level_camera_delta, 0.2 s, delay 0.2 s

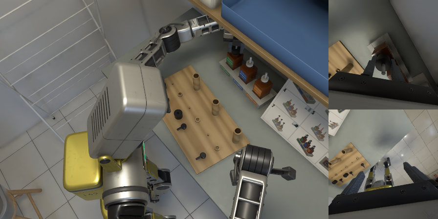R 114 840 202, 0 100 0, 12 0 -99, 110. L 177 1066 847, 0 100 0, 97 0 -23, 37. Base. Camera 2049, -11 88 47, 99 13 0

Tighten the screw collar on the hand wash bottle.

R500500500 L500504500500544500486 B500500500
